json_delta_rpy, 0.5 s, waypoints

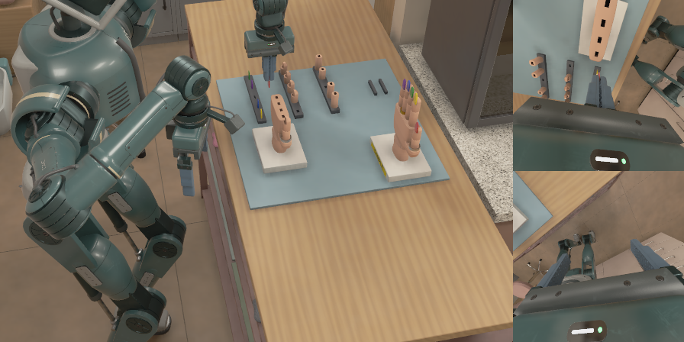R 353 -298 1219, 0 0 -100, 0 -100 0, 110. L 425 182 1077, 0 0 -100, -94 -35 0, 1. Base. Camera 619 -1283 2215, -11 70 -70, 99 15 0

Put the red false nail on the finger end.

{"right": {"position": {"x": 0.0, "y": -0.2, "z": -0.1}, "rotation": {"roll": 0.1, "pitch": 0.0, "yaw": 0.0}}, "left": {"position": {"x": 45.5, "y": -106.6, "z": 33.7}, "rotation": {"roll": 0.0, "pitch": -0.4, "yaw": 0.0}, "grip": 0.00}, "base": {"forward": -0.1, "left": 0.0, "turn_left": 0.0}}
